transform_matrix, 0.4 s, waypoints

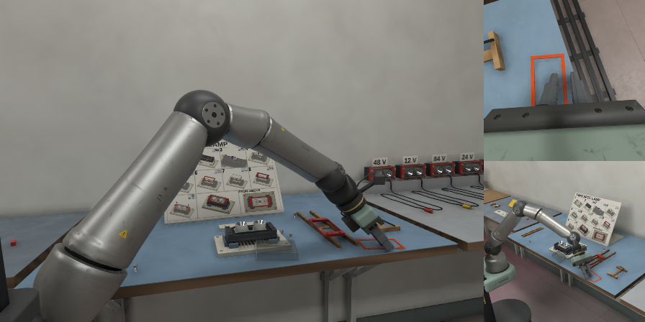R 267 -663 16, -14 -61 -78, -98 22 0, 19. Base. Camera -323 -203 318, 98 -17 -13, -17 -98 -3
matrix: -0.167 -0.976 -0.138 0.267 -0.761 0.217 -0.611 -0.663 0.627 0.003 -0.779 0.016; gripper: 0.019
base: 0.000 0.000 0.000

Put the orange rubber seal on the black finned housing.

matrix: -0.167 -0.976 -0.137 0.267 -0.760 0.216 -0.613 -0.663 0.628 0.002 -0.778 0.024
